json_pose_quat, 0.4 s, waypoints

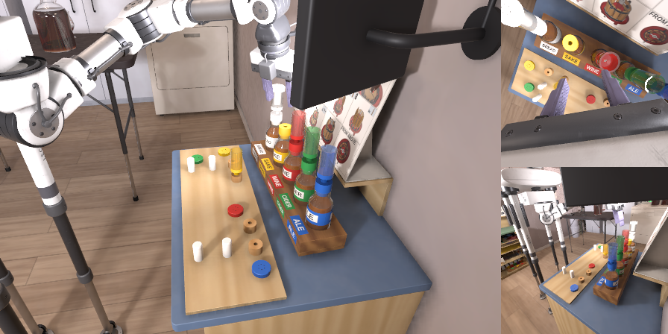R 771 134 280, 17 19 -97, 77 -64 1, 52. Base. Camera 674 -652 606, 3 83 -56, 100 -3 1
{"arm": {"position": [0.771, 0.134, 0.280], "rotation": [0.051, -0.898, -0.421, -0.119], "gripper": 0.052}, "base": [0.000, 0.000, 0.000]}

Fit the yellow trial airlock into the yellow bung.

{"arm": {"position": [0.676, 0.165, 0.204], "rotation": [0.005, -0.905, -0.425, -0.019]}}
